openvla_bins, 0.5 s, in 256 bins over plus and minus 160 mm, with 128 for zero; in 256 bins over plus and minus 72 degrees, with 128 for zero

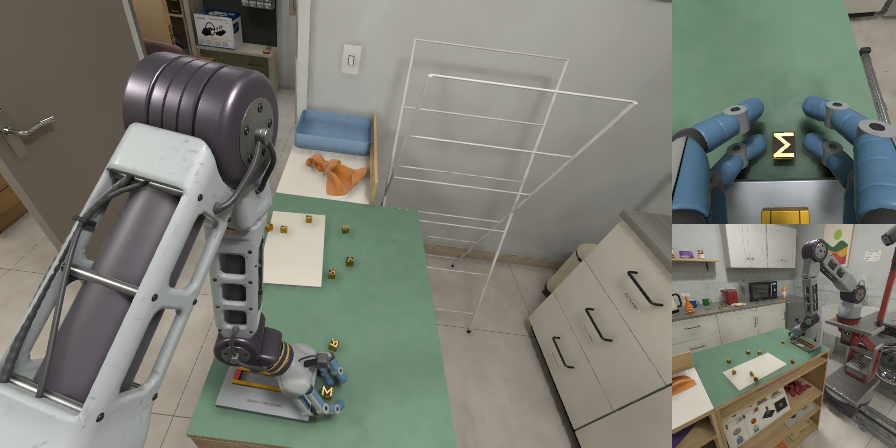R -6 349 661, 62 63 46, -13 67 -73, 32, tips 18 -24 147, 18 23 147, -18 25 147, -18 -24 147. Base. Camera 730, 10 -73 -68

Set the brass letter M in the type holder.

126 123 124 128 129 129 42 128 133 128 128 124 128 128 122 128 128 133 128 128 128 128
